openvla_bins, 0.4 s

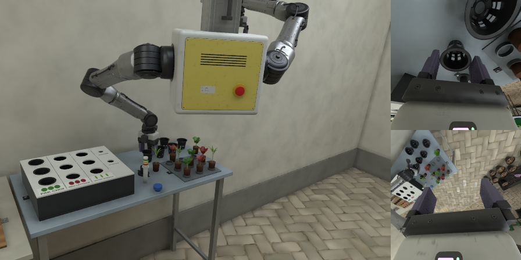R 210 -493 1618, -7 94 33, 98 0 22, 94. L -247 106 1603, -7 94 33, 92 19 -35, 64. Base. Camera 706, 7 -94 -33

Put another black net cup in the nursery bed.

128 128 128 128 128 128 255 128 128 128 128 128 128 160 128 128 128
